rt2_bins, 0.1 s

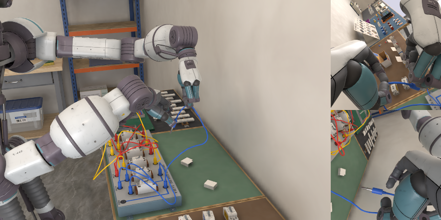R 740 -72 345, 58 39 -72, -41 90 16, 12, tips 24 36 133, 26 81 135, 9 55 93. L 789 -33 377, 1 -3 -100, -48 88 -4, 0, tips 24 -49 134, 28 -65 136, 9 -56 79. Base. Camera 1005 -1167 843, -24 89 -38, 97 24 -4

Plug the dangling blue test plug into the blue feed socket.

0 126 132 123 128 128 128 229 128 128 128 128 128 128 128 128 128 128 128 128 128 128 128 255 128 128 128 128 128 128 128 128 128 128 128 128
